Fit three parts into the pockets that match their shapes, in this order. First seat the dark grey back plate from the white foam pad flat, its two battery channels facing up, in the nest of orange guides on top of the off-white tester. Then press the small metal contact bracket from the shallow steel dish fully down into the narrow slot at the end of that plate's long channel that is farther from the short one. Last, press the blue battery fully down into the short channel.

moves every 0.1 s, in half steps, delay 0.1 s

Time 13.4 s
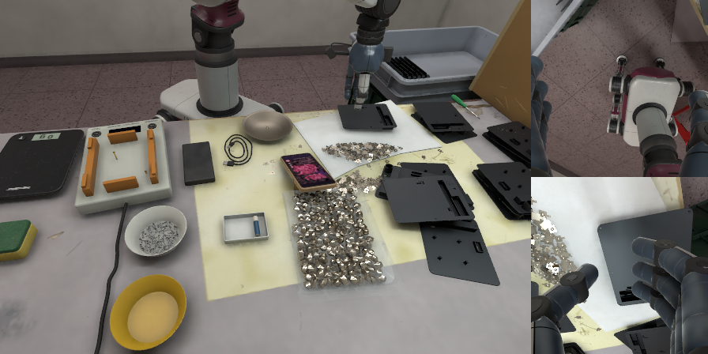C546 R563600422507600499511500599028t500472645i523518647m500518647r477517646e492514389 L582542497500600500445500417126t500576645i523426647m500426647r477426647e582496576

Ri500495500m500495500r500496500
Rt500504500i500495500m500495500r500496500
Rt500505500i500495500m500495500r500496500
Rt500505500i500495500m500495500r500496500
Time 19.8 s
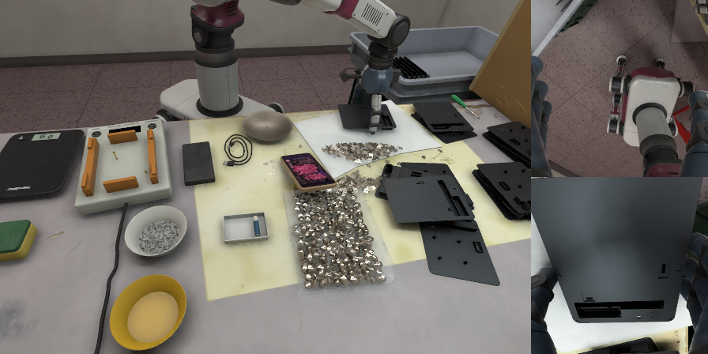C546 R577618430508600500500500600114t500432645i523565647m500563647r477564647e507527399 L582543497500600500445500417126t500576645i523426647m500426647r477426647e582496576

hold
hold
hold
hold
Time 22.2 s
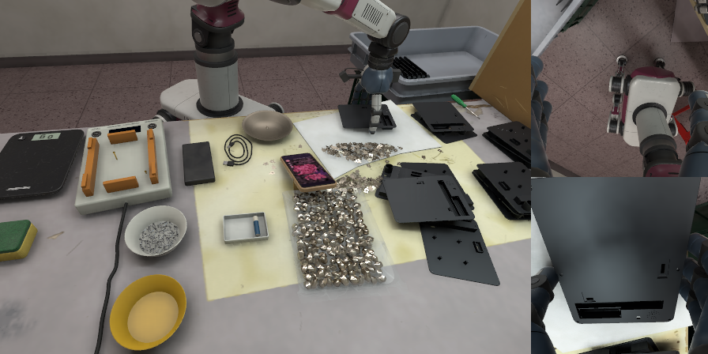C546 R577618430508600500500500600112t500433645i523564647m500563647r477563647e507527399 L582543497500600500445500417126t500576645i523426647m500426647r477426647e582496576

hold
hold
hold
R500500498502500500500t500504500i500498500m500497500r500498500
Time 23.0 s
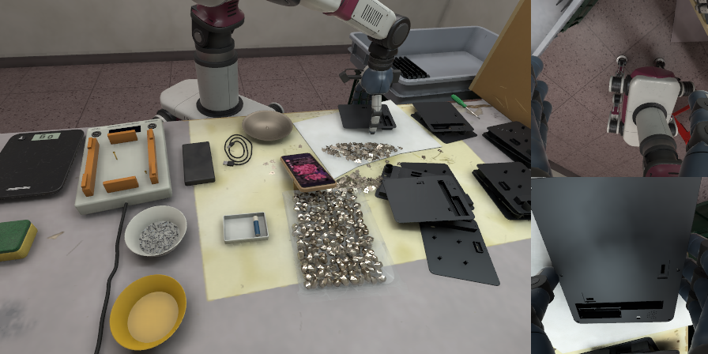C546 R577618430509600501500499600110t500434645i523563647m500561647r477562647e506528398 L582543497500600500445500417126t500576645i523426647m500426647r477426647e582496576

Rt500505501i500499501
hold
hold
hold
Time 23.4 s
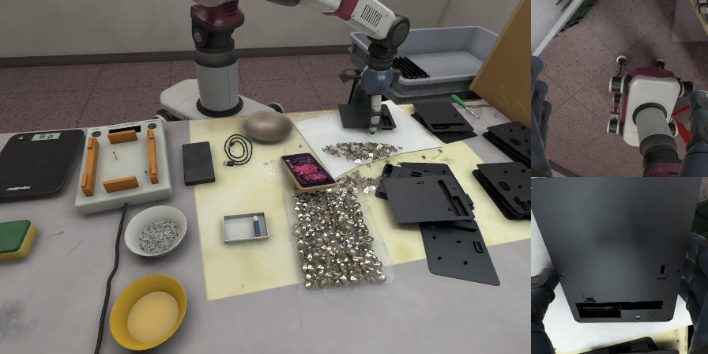C546 R577618430509600501500499600109t500434645i523562647m500561647r477561647e506527399 L582543497500600500445500417126t500576645i523426647m500426647r477426647e582496576

hold
hold
hold
hold
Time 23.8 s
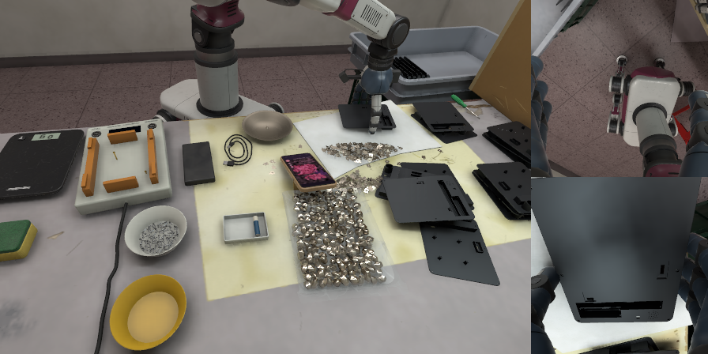C546 R577618430509600501500499600109t500435645i523562647m500561647r477561647e506527399 L582543497500600500445500417126t500576645i523426647m500426647r477426647e582496576

hold
hold
hold
hold
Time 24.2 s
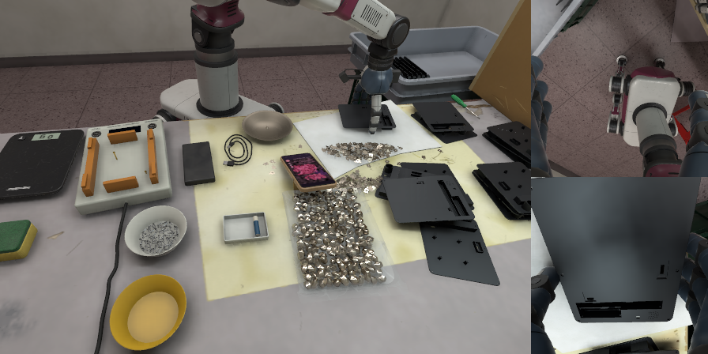C546 R577618430509600501500499600108t500435645i523562648m500561647r477561647e506527399 L582543497500600500445500417126t500576645i523426647m500426647r477426647e582496576

hold
hold
hold
hold
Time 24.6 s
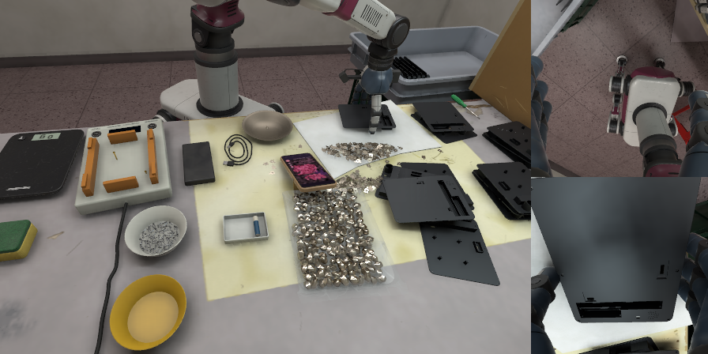C546 R577618430509600501500499600108t500435645i523562648m500561647r477561647e506527399 L582543497500600500445500417126t500576645i523426647m500426647r477426647e582496576

hold
hold
hold
hold
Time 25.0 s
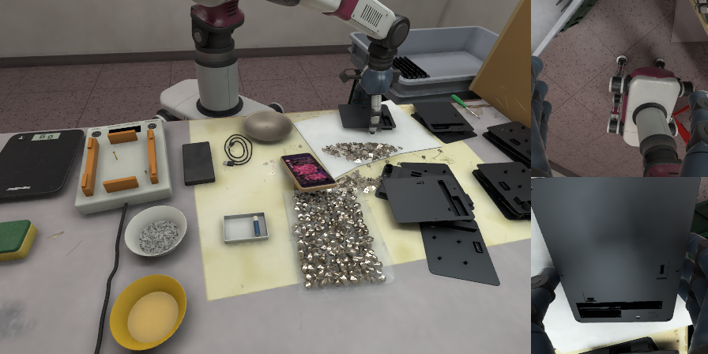C546 R577618430509600501500499600108t500435645i523562648m500561647r477561647e506527399 L582543497500600500445500417126t500576645i523426647m500426647r477426647e582496576

hold
hold
hold
hold
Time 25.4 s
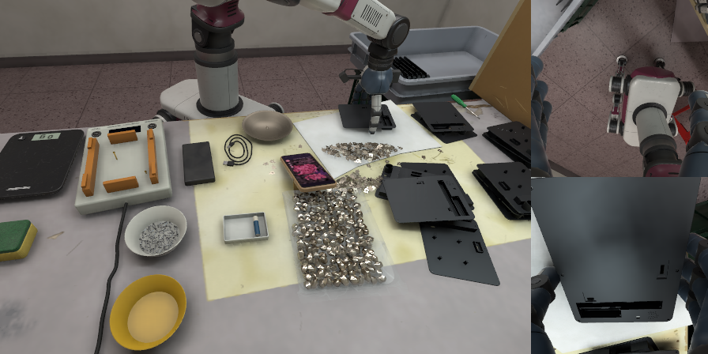C546 R577618430509600501500499600108t500435645i523562648m500561647r477561647e506527399 L582543497500600500445500417126t500576645i523426647m500426647r477426647e582496576

hold
hold
hold
hold
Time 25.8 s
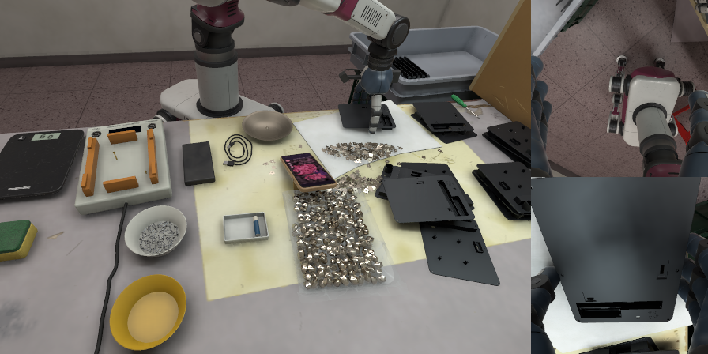C546 R577618430509600501500499600108t500435645i523562648m500561647r477561647e506527399 L582543497500600500445500417126t500576645i523426647m500426647r477426647e582496576

hold
hold
hold
hold
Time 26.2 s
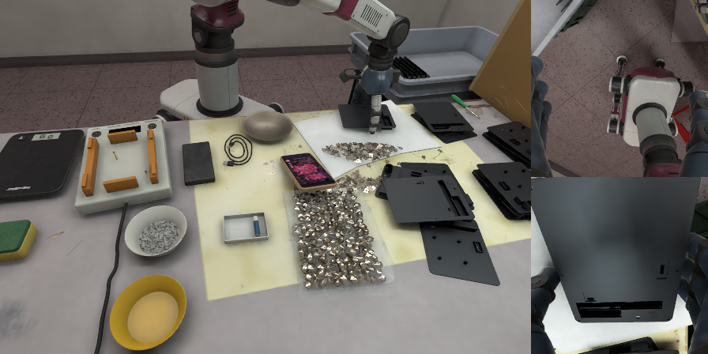C546 R577618430509600501500499600108t500435645i523562648m500561647r477561647e506527399 L582543497500600500445500417126t500576645i523426647m500426647r477426647e582496576

hold
hold
hold
hold
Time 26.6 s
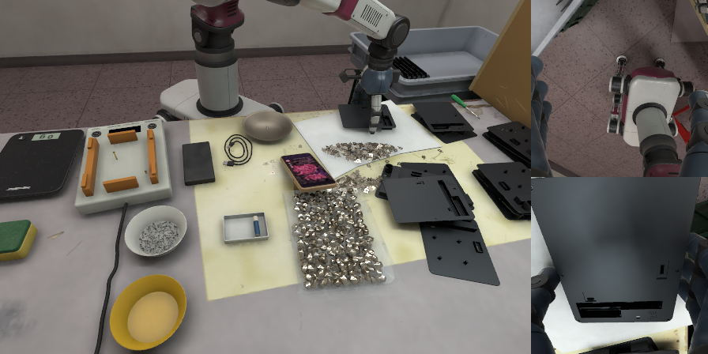C546 R577618430509600501500499600108t500435645i523562648m500561647r477561647e506527399 L582543497500600500445500417126t500576645i523426647m500426647r477426647e582496576

Ri500499500m500498500r500498501
Rt500502500m500499500r500499500
Rt500499500i500501500m500501500r500501500
Rt500498500i500502500m500502500r500502500
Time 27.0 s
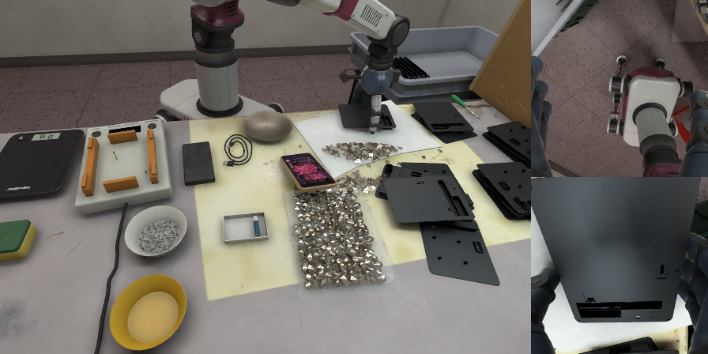C546 R577618430509600501500499600109t500434645i523562647m500561647r477561647e506527399 L582543497500600500445500417126t500576645i523426647m500426647r477426647e582496576

Rt500497500i500504500m500503500r500503500
Rt500496500i500505500m500504500r500504500
Rt500494500i500506500m500507500r500508500
Rt500496500m500506500r500506500
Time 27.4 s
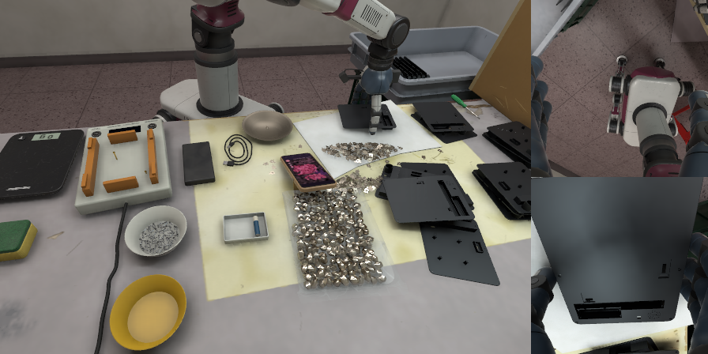C546 R577618430509600501500499600119t500430645i523568647m500567647r477567647e506528399 L582543497500600500445500417126t500576645i523426647m500426647r477426647e582496576

hold
Ri500500499
Ri500500499
R500500500500498500500
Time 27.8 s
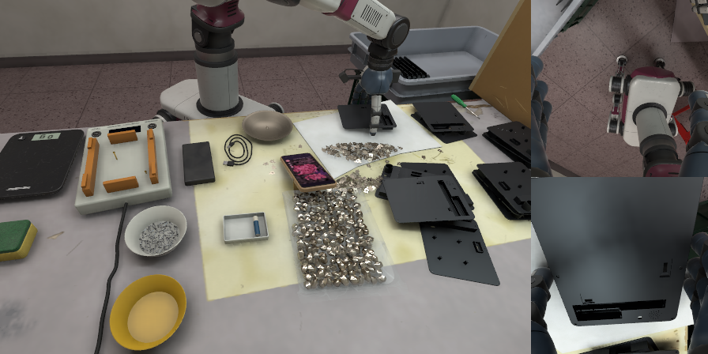C546 R577618430509600501500499600125t500428645i523570647m500570647r477570647e506528398 L582543497500600500445500417126t500576645i523426647m500426647r477426647e582496576

R500500500502496500500
hold
hold
hold
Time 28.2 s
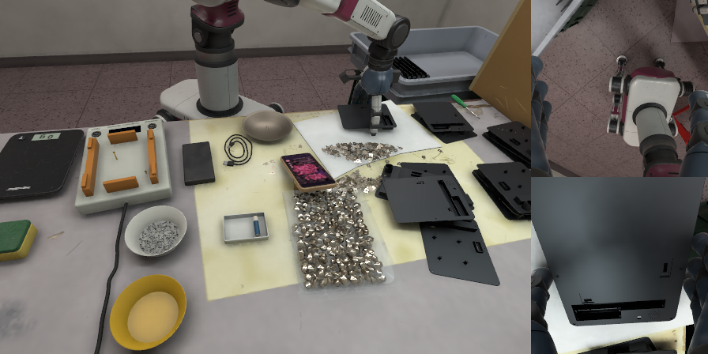C546 R577618430509600502498498600125t500427645i523570646m500570647r477570647e506528398 L582543497500600500445500417126t500576645i523426647m500426647r477426647e582496576

hold
hold
hold
hold
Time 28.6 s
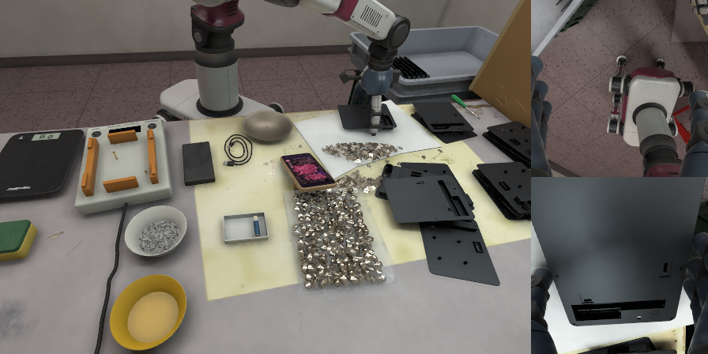C546 R577618430509600502498498600125t500427645i523570646m500570647r477570647e506528398 L582543497500600500445500417126t500576645i523426647m500426647r477426647e582496576

hold
Rt500501501
hold
hold
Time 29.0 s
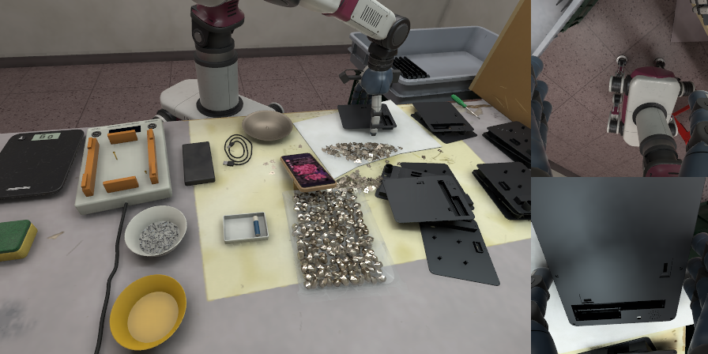C546 R577618430509600502498498600125t500428645i523570646m500570647r477570647e506528398 L582543497500600500445500417126t500576645i523426647m500426647r477426647e582496576

hold
hold
hold
hold
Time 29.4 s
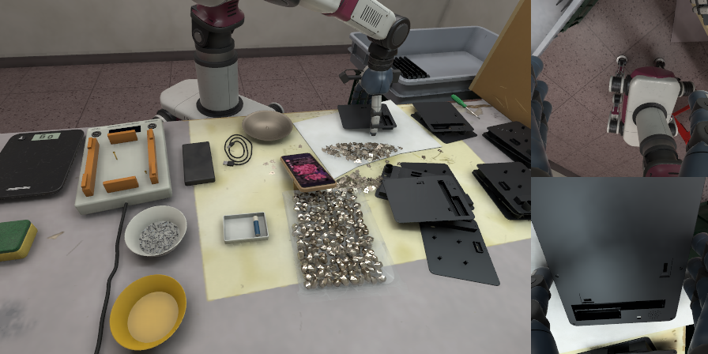C546 R577618430509600502498498600125t500428645i523570646m500570647r477570647e506528398 L582543497500600500445500417126t500576645i523426647m500426647r477426647e582496576

hold
hold
hold
hold
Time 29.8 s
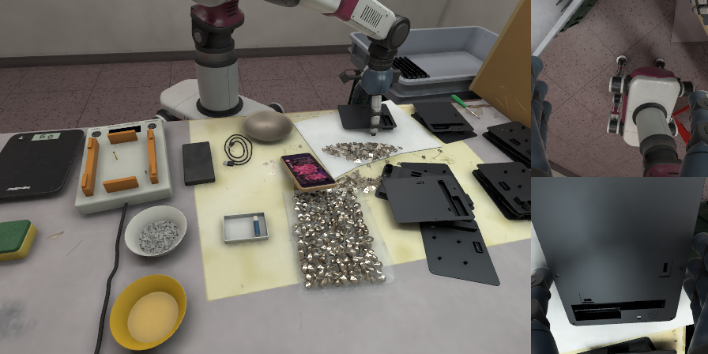C546 R577618430509600502498498600125t500428645i523570646m500570647r477570647e506528398 L582543497500600500445500417126t500576645i523426647m500426647r477426647e582496576

hold
hold
Rt500500499
hold
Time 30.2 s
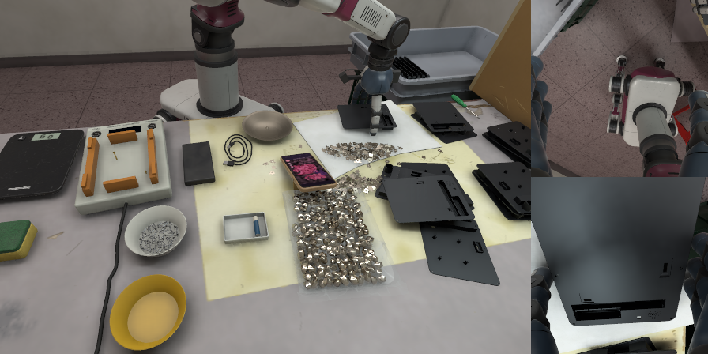C546 R577618430509600502498498600125t500428645i523570646m500570647r477570647e506528398 L582543497500600500445500417126t500576645i523426647m500426647r477426647e582496576

hold
hold
hold
Rt500500501
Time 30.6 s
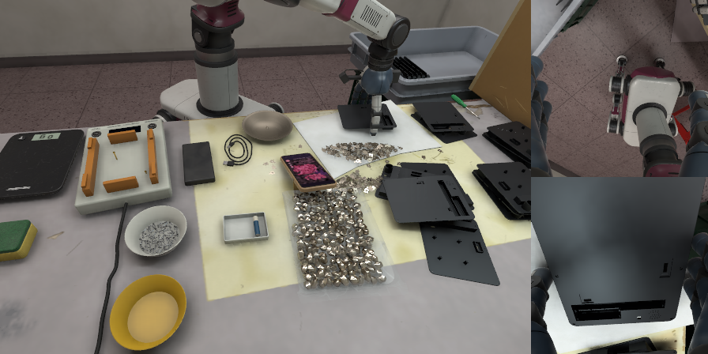C546 R577618430509600502498498600125t500427644i523570646m500570647r477570647e506528398 L582543497500600500445500417126t500576645i523426647m500426647r477426647e582496576

hold
hold
hold
hold
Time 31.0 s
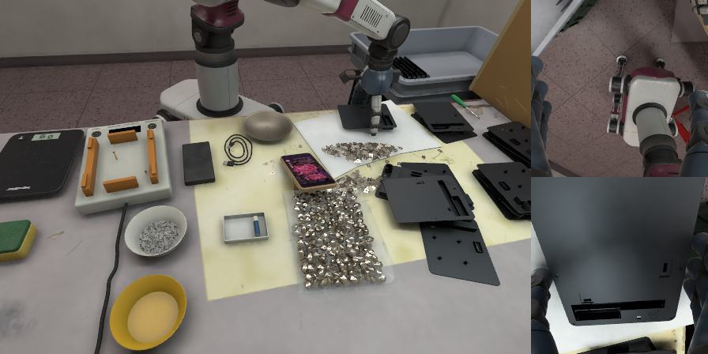C546 R577618430509600502498498600125t500427645i523570646m500570647r477570647e506528398 L582542497500600500445500417126t500576645i523426647m500426647r477426647e582496576

hold
hold
hold
hold
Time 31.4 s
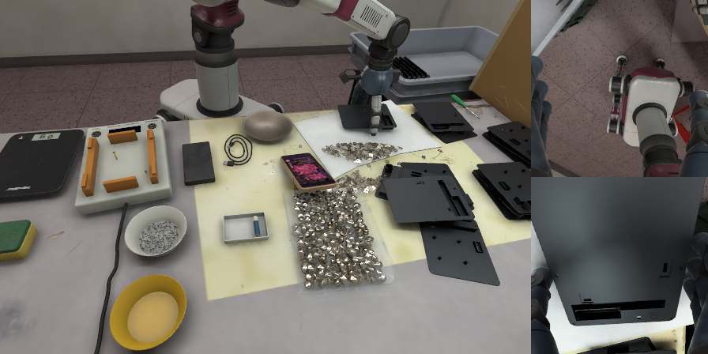C546 R577618430509600502498498600125t500427645i523570646m500570647r477570647e506528398 L582543497500600500445500417126t500576645i523426647m500426647r477426647e582496576

hold
Rt500504500i500495500m500496500r500496500
Rt500505500m500495500r500495500
Ri500495500r500495500
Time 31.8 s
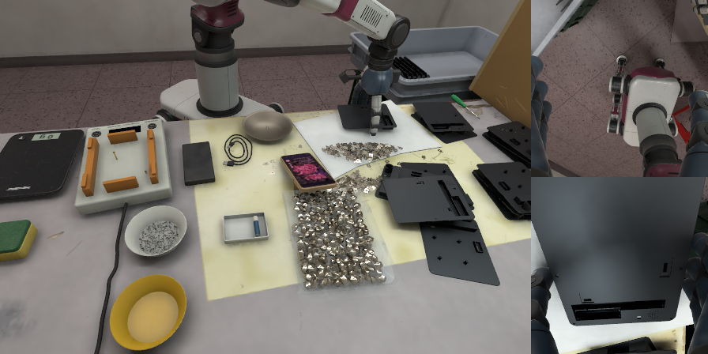C546 R577618430509600502498498600120t500429645i523567646m500567647r477567647e506528398 L582543497500600500445500417126t500576645i523426647m500426647r477426647e582496576

Rt500502500i500499500m500496500r500495500
Rt500499500m500495500r500495500
Rt500502501i500498501m500501500r500499500
Rt500505501m500501500
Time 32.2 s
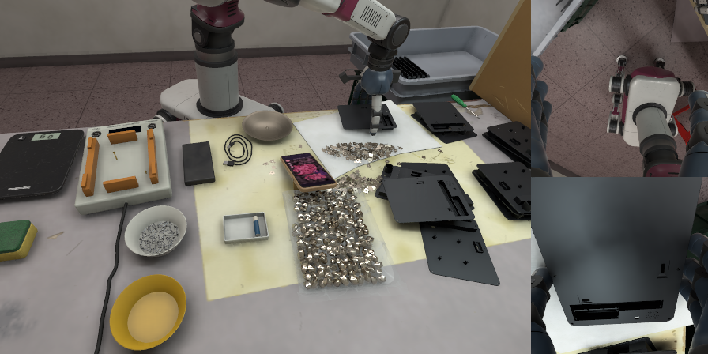C546 R577618430509600502498498600119t500428645i523565647m500565647r477564646e506528398 L582543497500600500445500417126t500576645i523426647m500426647r477426647e582496576

hold
Rt500505501i500497500m500498500r500499500
hold
Rr500497500
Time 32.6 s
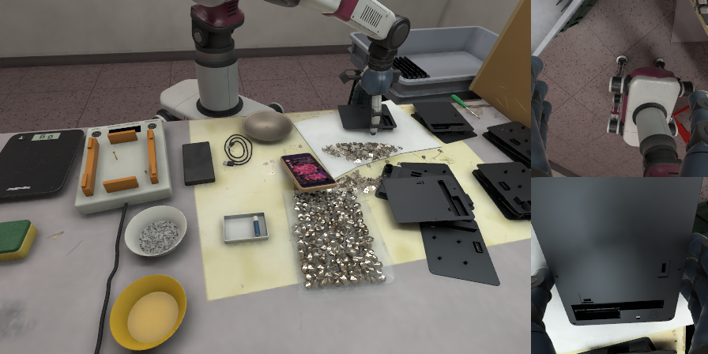C546 R577618430509600502498498600116t500430645i523564647m500564647r477564646e506528398 L582542497500600500445500417126t500576645i523426647m500426647r477426647e582496576

hold
hold
hold
hold
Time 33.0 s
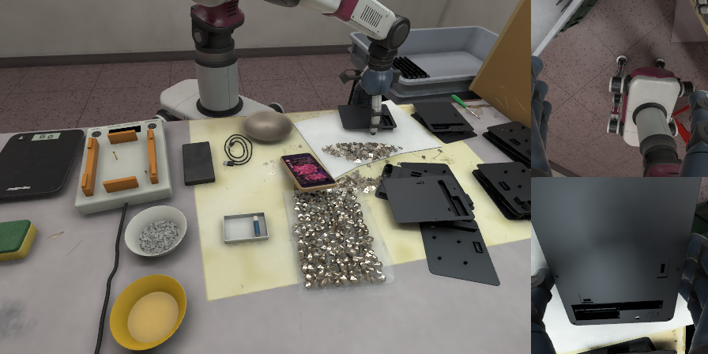C546 R577618430509600502498498600116t500431645i523564646m500564647r477563646e506528398 L582543497500600500445500417126t500576645i523426647m500426647r477426647e582496576

hold
Rt500505501i500497501m500498501r500498501
hold
R500498500
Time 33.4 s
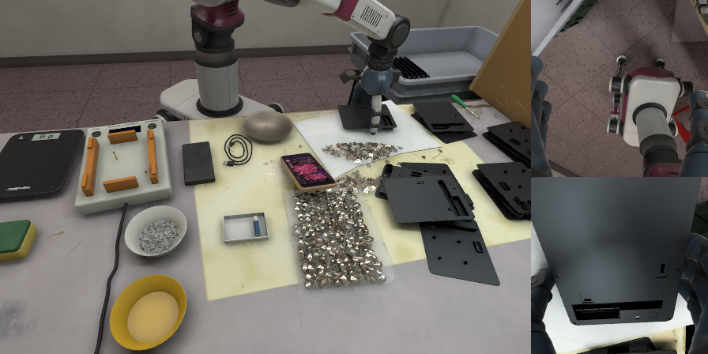C546 R577618430509600502498498600114t500431645i523563647m500563647r477563647e506528398 L582543497500600500445500417126t500576645i523426647m500426647r477426647e582496576

R500496500
R500492500
R500486500
R500484498
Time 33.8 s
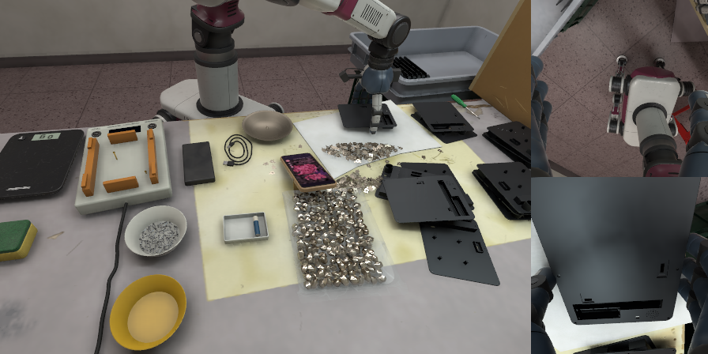C546 R577617430509600502498498600113t500432645i523563647m500563647r477563647e506527398 L582543497500600500445500417126t500576645i523426647m500426647r477426647e582496576

R500484498
R500490500
hold
hold
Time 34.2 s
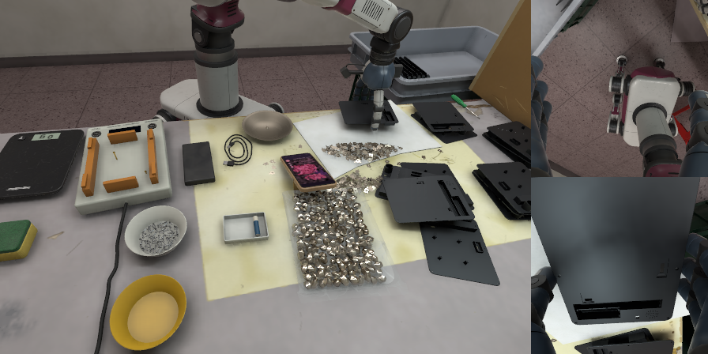C546 R577615430509600502498498600113t500433645i523563647m500563647r477562647e505526398 L582543497500600500445500417126t500576645i523426647m500426647r477426647e582496576

hold
hold
hold
hold
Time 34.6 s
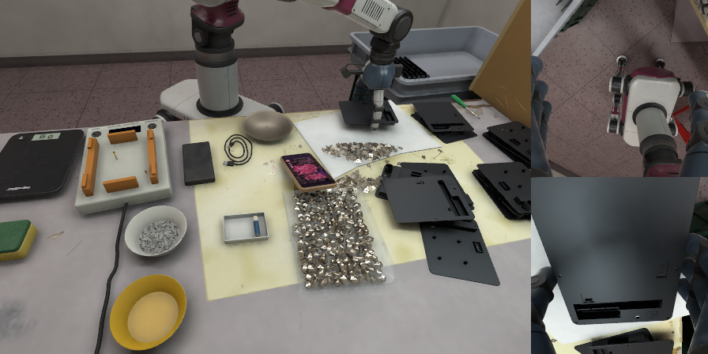C546 R577615430509600502498498600112t500433645i523562647m500563647r477562647e505526398 L582543497500600500445500417126t500576645i523426647m500426647r477426647e582496576

hold
hold
hold
hold
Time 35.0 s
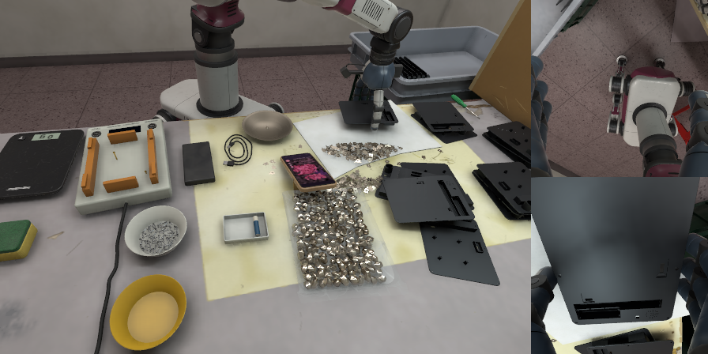C546 R577615430509600502498498600112t500433645i523562647m500563647r477562647e505526398 L582543497500600500445500417126t500576645i523426647m500426647r477426647e582496576

hold
hold
hold
hold
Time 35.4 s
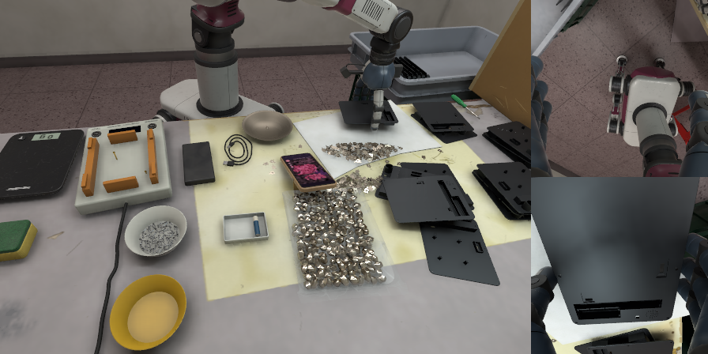C546 R577615430509600502498498600112t500433645i523562647m500563647r477562647e505526398 L582543497500600500445500417126t500576645i523426647m500426647r477426647e582496576

hold
hold
hold
hold
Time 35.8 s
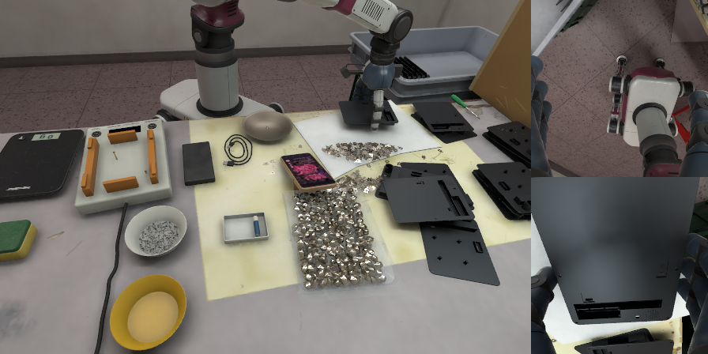C546 R577615430509600502498498600112t500433645i523562647m500563647r477562647e505526398 L582543497500600500445500417126t500576645i523426647m500426647r477426647e582496576

hold
hold
hold
hold
